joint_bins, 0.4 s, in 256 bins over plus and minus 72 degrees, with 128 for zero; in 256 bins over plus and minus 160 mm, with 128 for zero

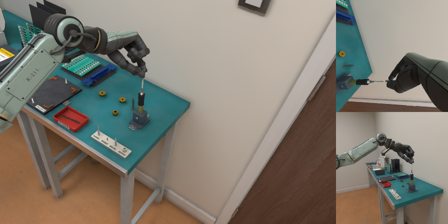R joints 21 9 110 -20 -60 -29, 615 -293 227, 10 -68 -73, 98 -4 17, 0, tips 19 46 149, 22 67 150, 8 53 80, -13 50 72. Torso joints 717. Camera -31 -483 702, 72 10 -69, 25 -96 13

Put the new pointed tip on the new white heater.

128 127 126 127 131 129 0 128 128 128 128 128 128 128 128 128 128 128 128 128
